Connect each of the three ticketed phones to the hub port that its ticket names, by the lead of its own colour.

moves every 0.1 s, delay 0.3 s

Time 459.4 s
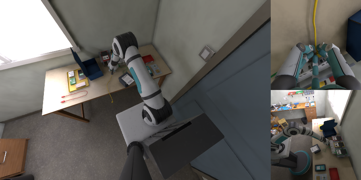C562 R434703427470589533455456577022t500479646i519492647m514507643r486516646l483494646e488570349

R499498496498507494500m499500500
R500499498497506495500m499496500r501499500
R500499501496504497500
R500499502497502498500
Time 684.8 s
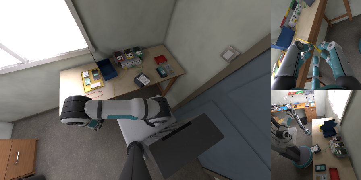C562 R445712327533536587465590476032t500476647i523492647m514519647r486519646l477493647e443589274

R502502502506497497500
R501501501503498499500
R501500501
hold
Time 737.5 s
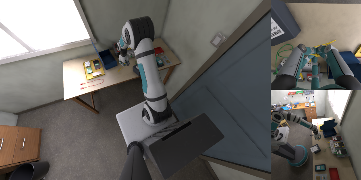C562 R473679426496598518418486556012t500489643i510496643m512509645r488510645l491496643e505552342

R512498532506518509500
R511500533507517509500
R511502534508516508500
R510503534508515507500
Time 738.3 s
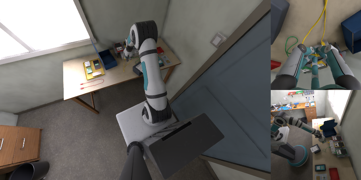C562 R480679452487591538457460581012t500489643i510496643m512509645r488510645l491496643e510560350

R506507527507508503500
R505507523506506502500
R504505518505505501500
R503504514504503501500
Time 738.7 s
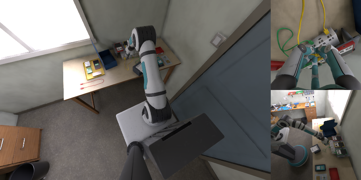C562 R484682467488586550474449582012t500489643i510496643m512509645r488510645l491496643e510567355

R502503510503502501500
R502502508502502501500
R502501505
R501500504501501500500
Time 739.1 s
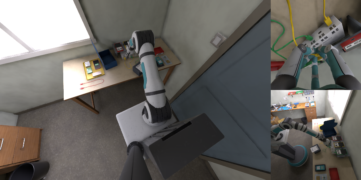C562 R486685476490582557481442580012t500489643i510496643m512509645r488510645l491496643e510575359

R501501502501501500500
hold
hold
hold
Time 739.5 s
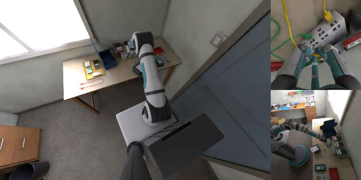C562 R486686478491581558483441579012t500489643i510496643m512509645r488510645l491496643e510576360

hold
hold
R500498498
hold
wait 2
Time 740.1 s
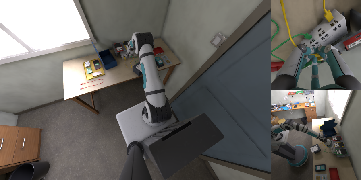C562 R486686479491581559484441579012t500489643i510496643m512509645r488510645l491496643e510576360

R501499501
R500498503
R499498504
R499498505
R499498504
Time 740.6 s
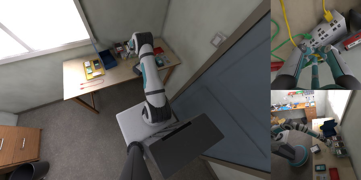C562 R486686479491581559483441579012t500489643i510496643m512509645r488510645l491496643e510577361

R499499503
R499499502
hold
hold
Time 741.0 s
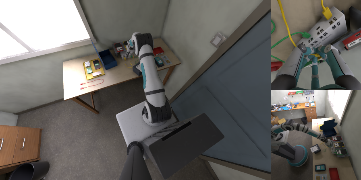C562 R485686481491581559484441579012t500489643i510496643m512509645r488510645l491496643e510579361

hold
R500499501
R500499502
R500499502
R500499501
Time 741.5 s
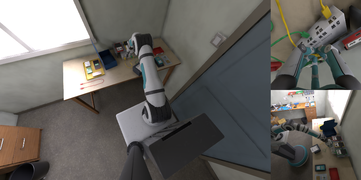C562 R485686482491581559483441579012t500489643i510496643m512509645r488510645l491496643e510579361

R500499500
hold
hold
hold
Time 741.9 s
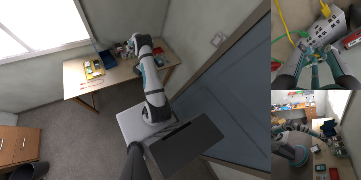C562 R485686483491581559484441579012t500489643i510496643m512509645r488510645l491496643e510580362

R500499500
R500499501
R499498501
R499498502
hold
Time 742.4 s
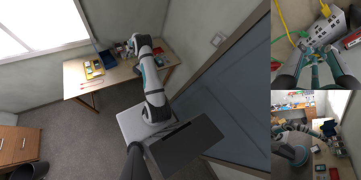C562 R485686483491581559484441579012t500489643i510496643m512509645r488510645l491496643e509581362

R500499502
hold
hold
hold
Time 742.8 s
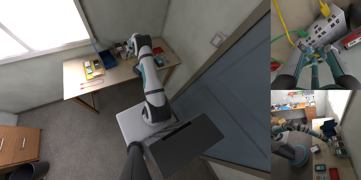C562 R484686483491581558484441579012t500488644i510496643m512508645r488509645l491495643e509581362

R499498502
R499498503
R499499504
R498499504
R498498505t500506497
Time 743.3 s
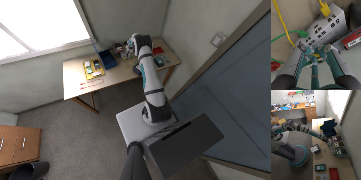C562 R484686484491581558484441579012t500488644i509495643m512508645r487509645l491495643e509582363

R498497506
Rl508506495
R498497505
hold
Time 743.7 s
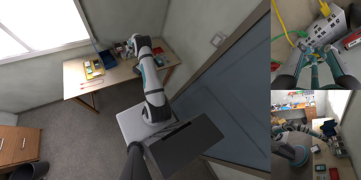C562 R484686485491581558484441579011t500487644i509495643m511507644r487508645l491493643e509583363

hold
hold
R498496504
R497495505
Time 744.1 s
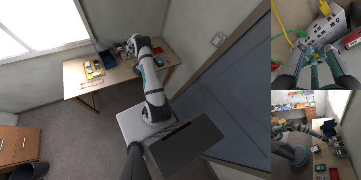C562 R484686485491581558484441579011t500487644i509494643m511506644r487507644l490493643e509583364

R497495506
R496495507i492505495
R496494507
R496494507
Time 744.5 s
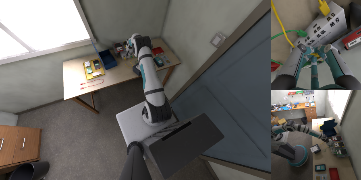C562 R484686485491581558484442579011t500487644i509494643m511506644r487506644l490492643e509583364

R496494508
hold
hold
hold
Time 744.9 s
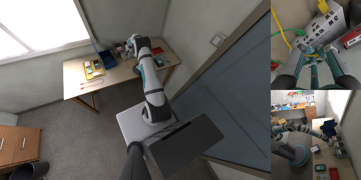C562 R483685487491581558484441579010t500487645i508494643m511505643r486506644l490494643e509584364

hold
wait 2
Ri494505496m489496495
Rt500502499i499504499m492500498r509500498l503504498
R499499503t500498501i505502502m495504501r506504501l497503501
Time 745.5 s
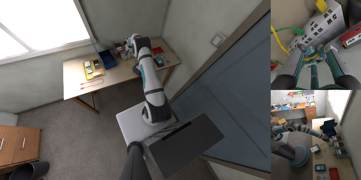C562 R483685487491581558483441579010t500487645i508494643m511505643r487506644l490494643e509584364

R499500503m494504501
R499501503t500499500r506503500
Rl500503500
R500502503t500505497i496505496m491500498r510497495l506504496
R500503503t500509495i490507493m489497495r513492492l511506493
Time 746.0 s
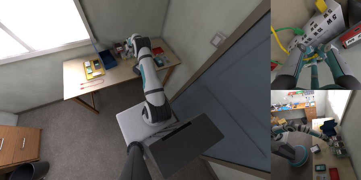C562 R482685487491581559483441579012t500485646i513493645m509504643r485508646l488494645e509585364

Ri491507493m489497496r513493492
Rt500503499i496506497m491501499r510497496l506504497
Rt500498502i503504501m495507503r507503500l499502501
Rt500498501
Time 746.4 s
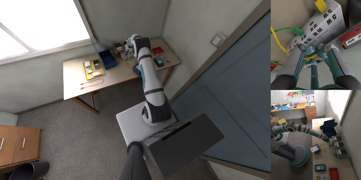C562 R482685488491580559483441579009t500488644i512493644m508503642r485507645l489495644e508585364

Ri503504500m494506502r507502499
Rt500502498i498505497m492503500r510499497l505504497
Rt500506497i491506494m489499497r513494494l510506494
Rt500507496i489506493m488498496r514493493l512506492
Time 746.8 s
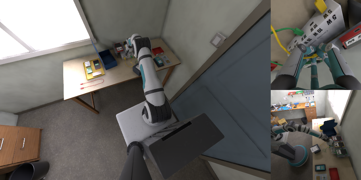C562 R482685488491580559484441579011t500486645i516493645m508503643r485508645l487494646e508585364

Rr514493493
R501501500t500499500i498504498m493505500r510500497l504504497
R502501499t500496502i502503500m494508502r508503499l500503499
R503501498t500497502i502503500m494507502
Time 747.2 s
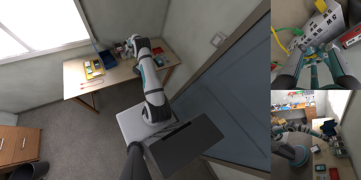C562 R482685488491580559484441579007t500489643i514494644m507502642r485507645l489494645e508585364

R503500498t500499501i499503499m493505501r509500498l503503498
R503500499t500505497i493504495m489499497r512494494l509504494
R503500499t500508496i489505493m487496495r514491492l512505493
Rt500506496r514491492l512505493
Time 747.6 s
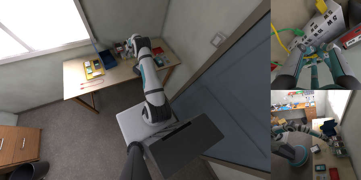C562 R483686487491580559483441579012t500486645i518495645m508505644r485510646l487495645e509584364

R503501499t500502499i493504496m489499496r512493494l508504495
Rt500495503i502501501m493505501r507500499l500501500
hold
R503501498
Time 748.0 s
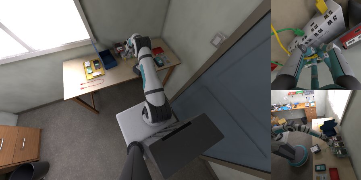C562 R483686486491580559483440579008t500490643i515495644m508504644r485509646l489496645e509584363

R503500498t500502498i496503497m489501497r510495495l506503496
R503499497t500507495i490504493m486496493r514490491l512504492
R503499495t500507496i489504493m486495493r514489491
R504498493r514490491l511504493
